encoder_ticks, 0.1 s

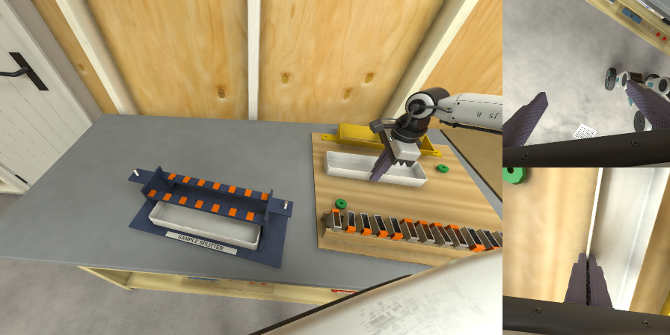R joints 98 77 -118 85 -86 69 -55, 419 -523 36, 0 0 -100, 89 -46 0, 2. L joints 60 133 -52 136 115 -86 26, 180 450 235, 0 0 -100, 29 -96 0, 128. Torso joints 393. Base. Head -17 48. Camera 145 -23 539, 63 -20 -75, -30 -96 0
3159,2923,701,3020,1065,2836,1422,2,2736,3562,1456,3598,3352,1068,2342,128,393,0,0,2048,1852,2599

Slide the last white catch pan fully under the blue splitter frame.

3170,2930,708,3027,1062,2853,1424,0,2736,3563,1455,3598,3352,1068,2341,128,393,0,0,2048,1853,2599
